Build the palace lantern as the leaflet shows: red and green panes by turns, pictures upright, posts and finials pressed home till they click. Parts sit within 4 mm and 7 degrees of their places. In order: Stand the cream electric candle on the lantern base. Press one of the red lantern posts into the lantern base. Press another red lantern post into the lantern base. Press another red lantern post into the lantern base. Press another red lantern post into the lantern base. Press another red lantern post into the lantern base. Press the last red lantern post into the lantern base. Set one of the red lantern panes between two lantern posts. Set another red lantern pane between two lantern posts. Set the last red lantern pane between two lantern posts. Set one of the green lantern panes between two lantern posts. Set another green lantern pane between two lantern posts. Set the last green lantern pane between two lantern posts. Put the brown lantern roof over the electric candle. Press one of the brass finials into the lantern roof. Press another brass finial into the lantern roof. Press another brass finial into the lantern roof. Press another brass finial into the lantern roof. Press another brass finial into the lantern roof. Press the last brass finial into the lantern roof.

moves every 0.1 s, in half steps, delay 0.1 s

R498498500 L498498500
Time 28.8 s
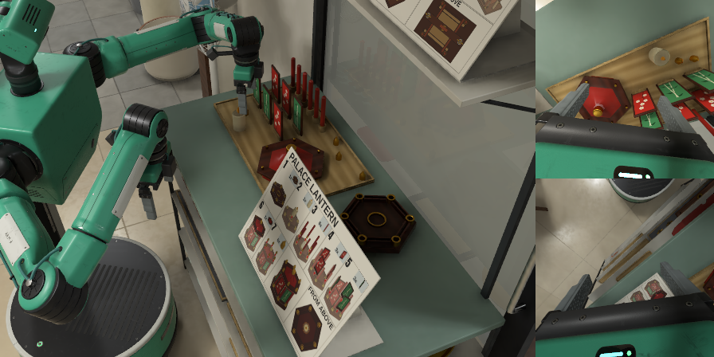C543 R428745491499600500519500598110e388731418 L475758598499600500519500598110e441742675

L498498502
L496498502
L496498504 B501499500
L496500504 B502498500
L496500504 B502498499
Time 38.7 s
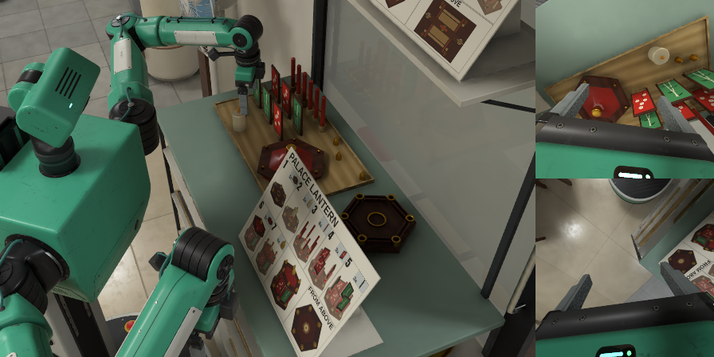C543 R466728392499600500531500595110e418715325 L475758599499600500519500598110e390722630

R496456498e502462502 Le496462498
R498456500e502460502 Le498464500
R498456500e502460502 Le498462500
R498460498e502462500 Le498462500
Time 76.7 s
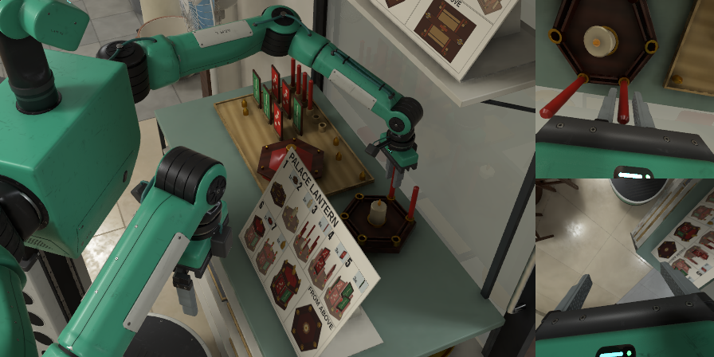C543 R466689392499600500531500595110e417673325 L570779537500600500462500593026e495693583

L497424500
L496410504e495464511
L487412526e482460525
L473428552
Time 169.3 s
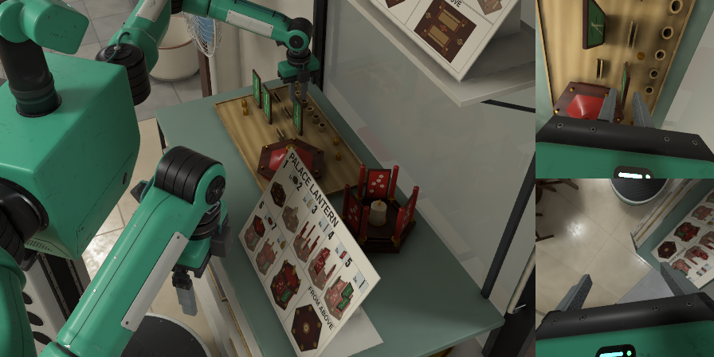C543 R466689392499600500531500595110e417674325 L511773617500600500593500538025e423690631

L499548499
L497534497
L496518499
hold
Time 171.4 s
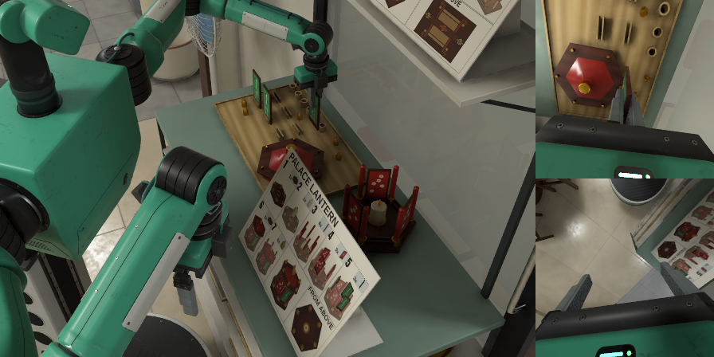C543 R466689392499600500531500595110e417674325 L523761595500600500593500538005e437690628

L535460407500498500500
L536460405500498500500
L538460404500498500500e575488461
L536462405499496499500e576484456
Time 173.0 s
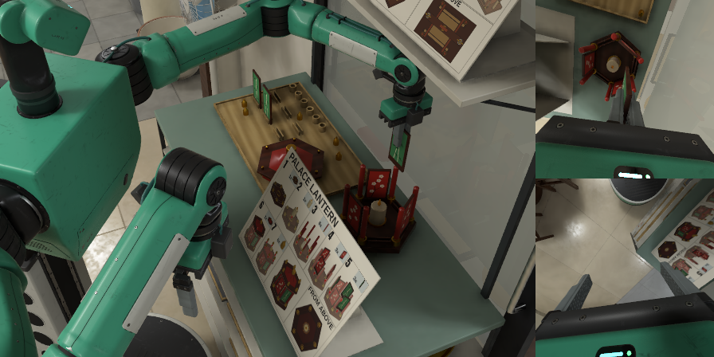C543 R466689392499600500531500595110e417673325 L570737525499600500590501544005e495680583

L520596519
L505602510e509538487
L497596503
L497584500
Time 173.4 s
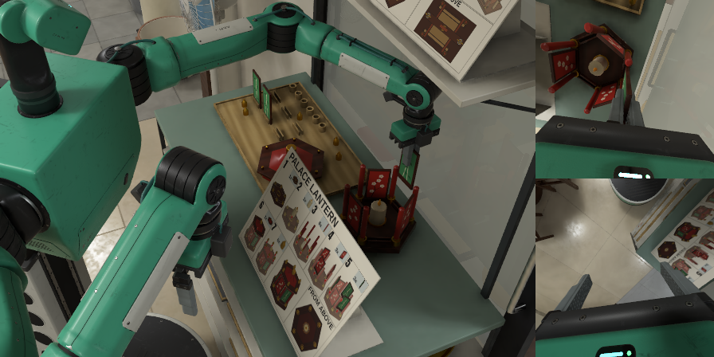C543 R466689393499600500531500595110e417674325 L576757528500600500590501545005e498689579

L497570500
L496550502
L496528502
hold
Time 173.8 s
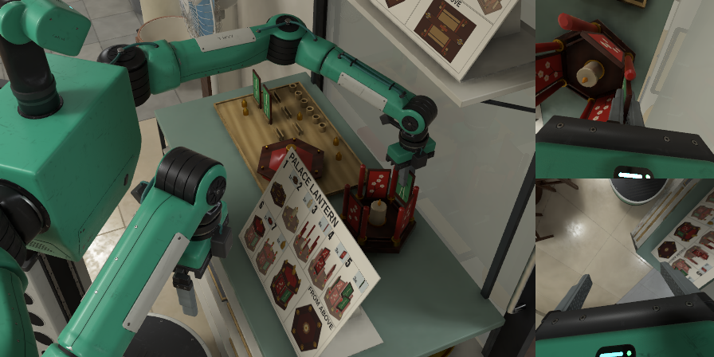C543 R466689392499600500531500595110e417674325 L576773528500600500590500544005e499696577

hold
hold
hold
L497500500
L497504500
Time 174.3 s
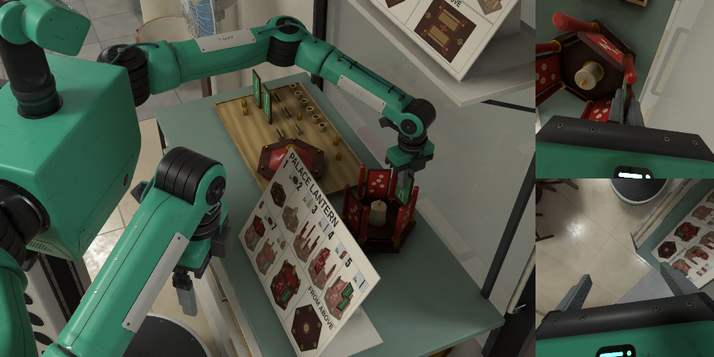C543 R466689392499600500531500595110e417674325 L575774528500600500590500544005e499696577

L499506499
L499506499
L496506499
L496508499
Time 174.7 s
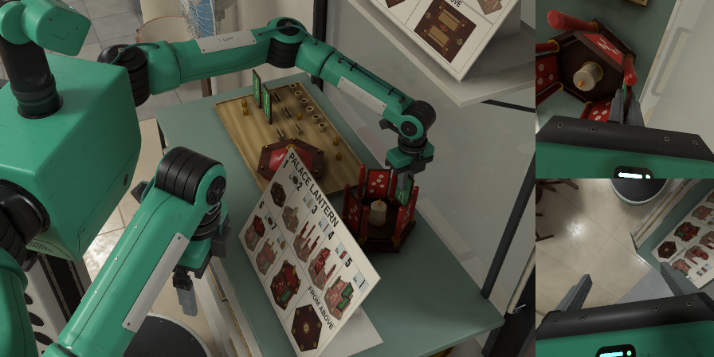C543 R466689392499600500531500595110e417674325 L576776528500600500590500545005e499697577

L497508500
L499508499
L497510500
L497510500
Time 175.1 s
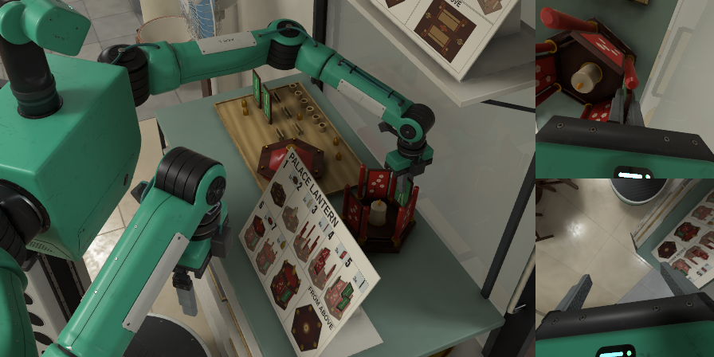C543 R466689392499600500531500595110e417674325 L576778528500600499590500545005e499698576

L497508500
L497508500
L497508500
L497508500
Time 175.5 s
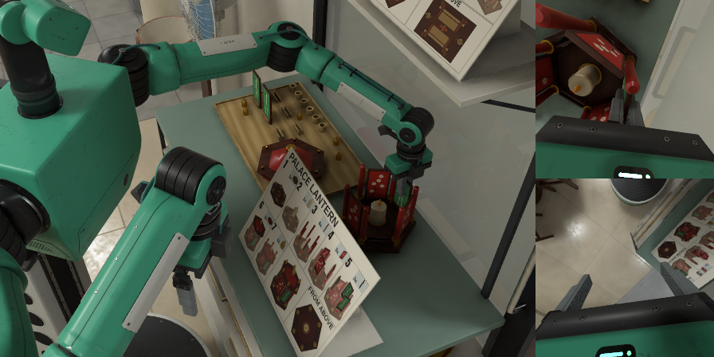C543 R466689392499600500531500595110e417674325 L575781528500600499590500544005e499699576

L497510500
L499498501
L499498501500500500500
hold
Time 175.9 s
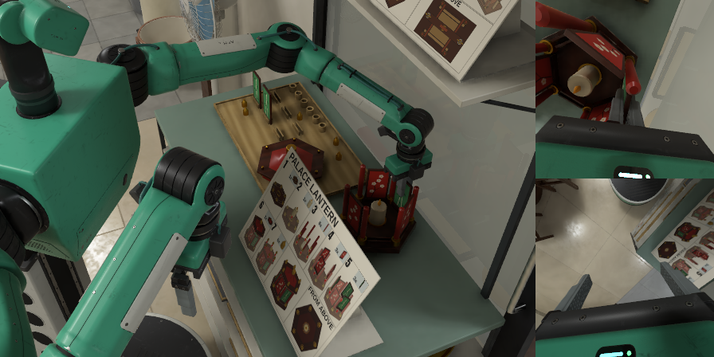C543 R465689392499600500531500595110e417674325 L575781528500600500590500544005e499700576

hold
hold
hold
L497498500500500500510
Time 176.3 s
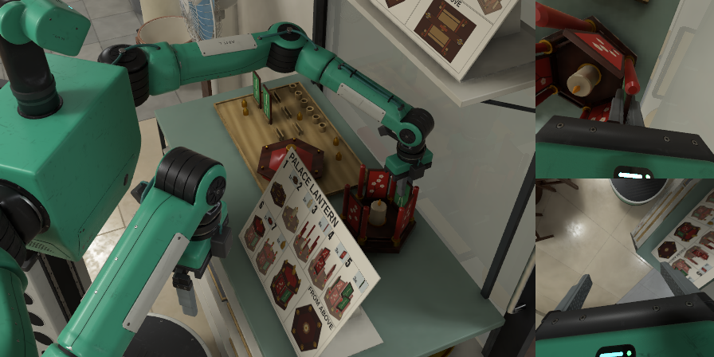C543 R466689392499600500531500595110e417674325 L576781528500600500590500545005e499700576

L497498500500500500506
hold
L497498500
hold
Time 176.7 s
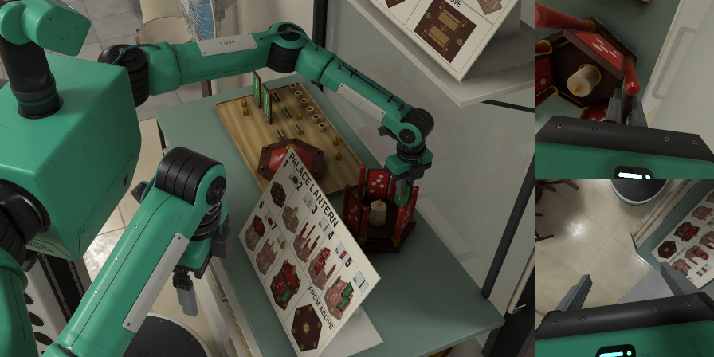C543 R466689392499600500531500595110e417674325 L576781528500600500590500545011e499700576

hold
hold
hold
L497496500500500500505
L497482500
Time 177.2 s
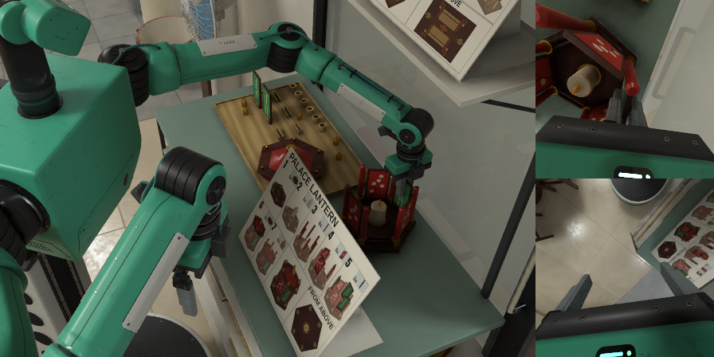C543 R466689392499600500531500595110e417674325 L576781528500600500590500545011e499700576

L497460500500500500507
L499434499
L496414499
L485406510e494456519
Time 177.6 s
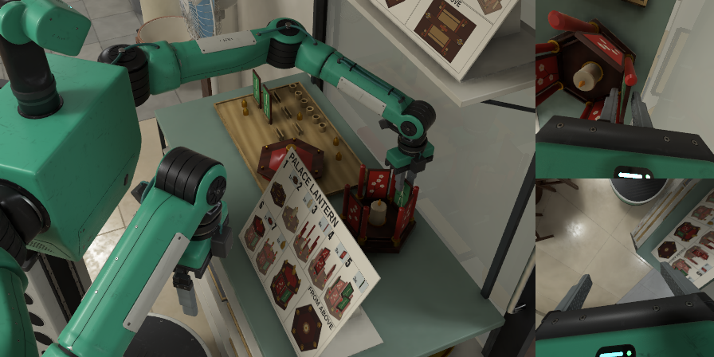C543 R466689392499600500531500595110e417674325 L576774528500600500590500544022e498697577

L467410527e480458539
L448424544
L433448557
L424468566500502500500
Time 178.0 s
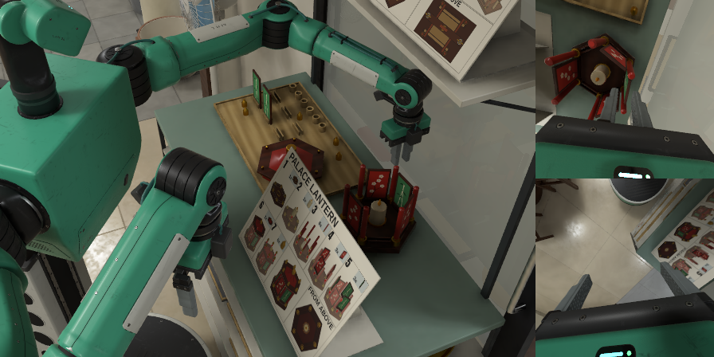C543 R466689392499600500531500595110e417674325 L569755533501600500589500545022e493688587

L422478569
L420488571501502501500
L420494571501502501503e429496565
L420498571
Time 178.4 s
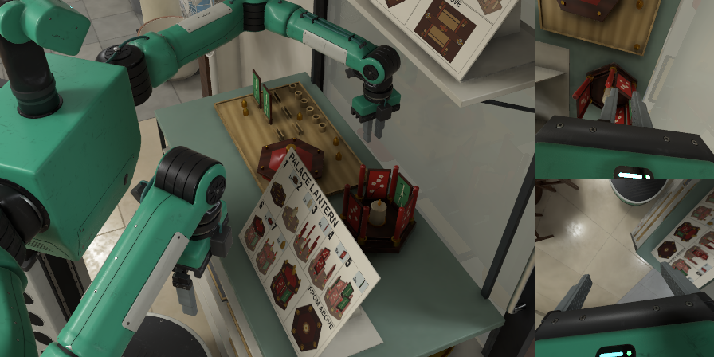C543 R466689393499600500531500595110e417674325 L553750548501600500590499543022e478687605

L420500571
L420502573500502503500
L422504572
L423508570500502500500
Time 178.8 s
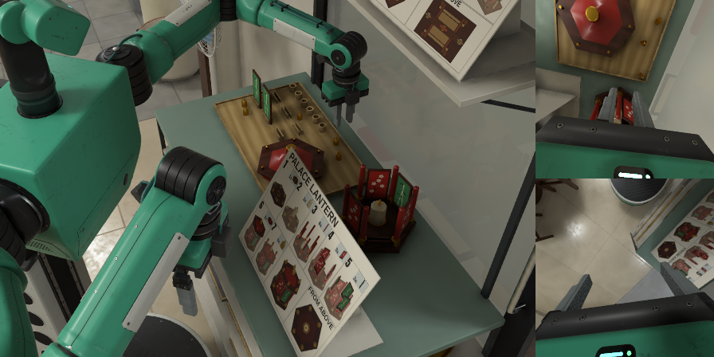C543 R466689392499600500531500595110e417674325 L536750564500600500591500542025e459688619

L422510572500502500500
L423510573501502501500
L426510573501502501500
L425512575500502500500e406508522
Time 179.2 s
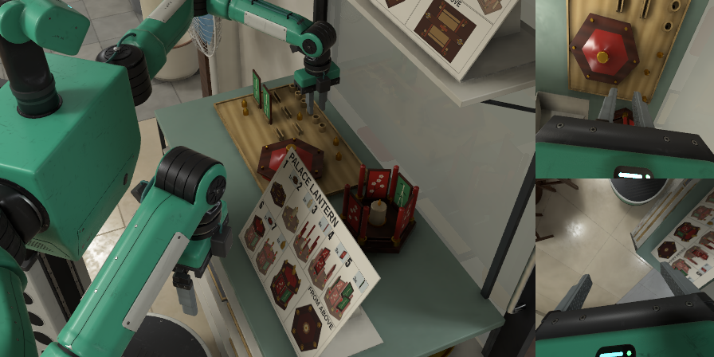C543 R466689393499600500531500595110e417674325 L519752580500600500591500541025e439689627

L428512575500502500500e406510516
L430514577e411508510
L433514580500502500500e412504506
L443514584e421504503
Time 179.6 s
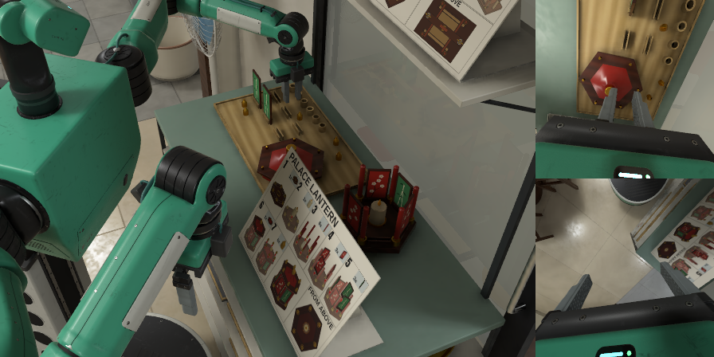C543 R466689393499600500531500595110e417674325 L503755597500600500592500540025e417691631

L455512589501502501500e441500499
L469510594501502501500e455500499
L479508593e469498498
L473518582e470504497
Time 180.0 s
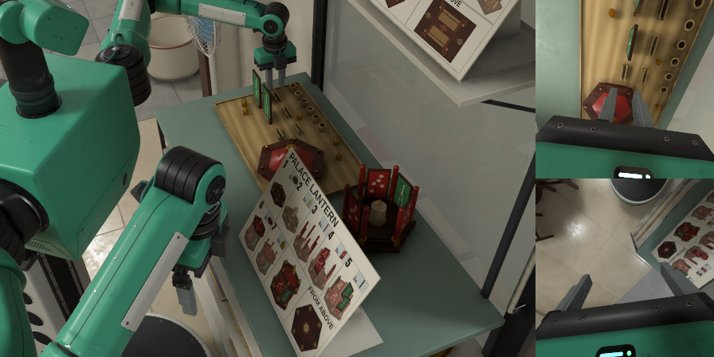C543 R466689392499600500531500595110e417674325 L494759617500600500592500538025e402691631

L464532565501502499500
L467538541
L481536518
L496524502
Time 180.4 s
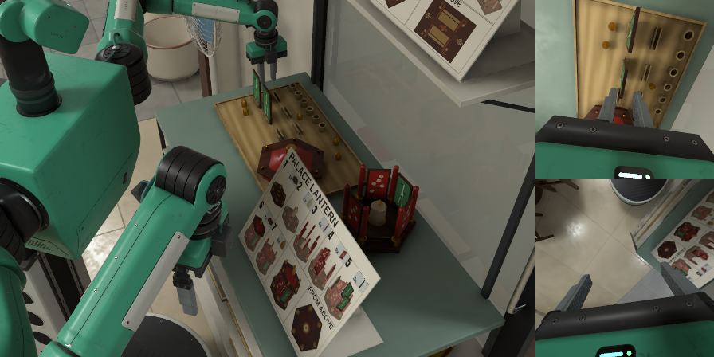C543 R466689393499600500531500595110e417674325 L487765632500600500593500537025e396692631

L500510497501500501500
hold
hold
hold
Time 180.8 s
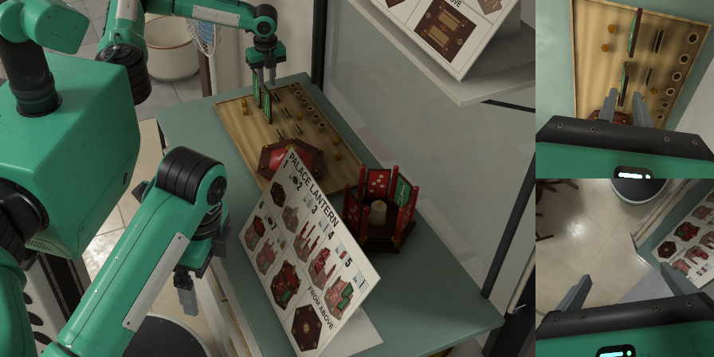C543 R466689392499600500531500595110e417674325 L487769632500600500593500537025e396692631

hold
L497516497
L498536496
L501550496e517506502
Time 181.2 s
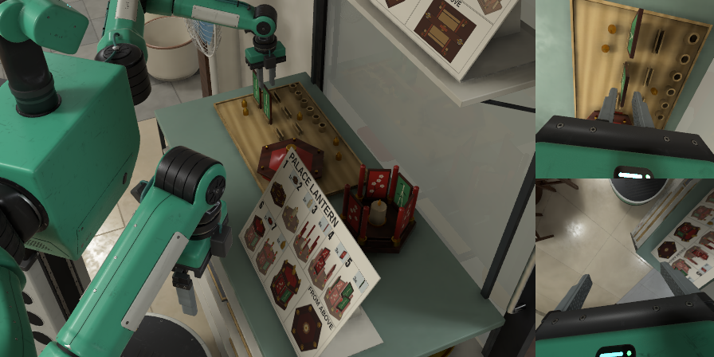C543 R466689392499600500531500595110e417674325 L487770632500600500593500537025e397692631

L500554497e516512501
L497548497
L497536497
L496520499
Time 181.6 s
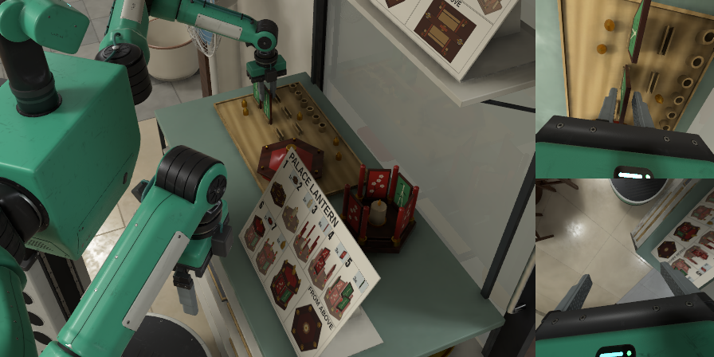C543 R466689393499600500531500595110e417673325 L487782631500600500593500537025e400693631

L499502499
hold
L499496499500500500475
hold
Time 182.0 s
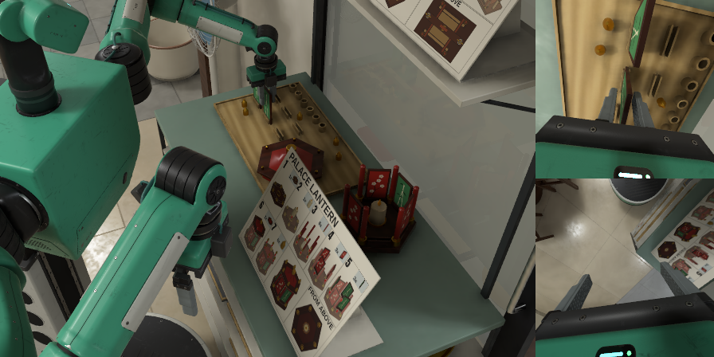C543 R466689392499600500531500595110e417673325 L487785631500600500593500537025e401693631

hold
hold
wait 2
L497476500
L498452496500498500500
